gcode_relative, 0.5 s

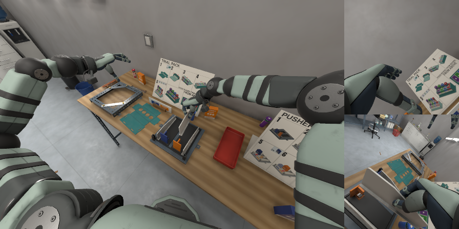R 512 31 198, -16 -5 -99, 34 94 -11, 0, tips 14 32 105, 21 43 106, 5 45 105, -8 36 47. L 564 356 371, 51 -33 -79, -74 31 -60, 81, tips 13 10 103, 18 -89 104, 3 -90 105, -11 -90 102. Base. Camera 131 24 635, 64 15 -75, 23 -97 0

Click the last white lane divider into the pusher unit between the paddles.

T1 G91 G1 X-0.1 Y-0.6 Z0.1
T2 G91 G1 X-0.2 Y-0.7 Z0.3
M100 (base) 4.0 33.8 0.0
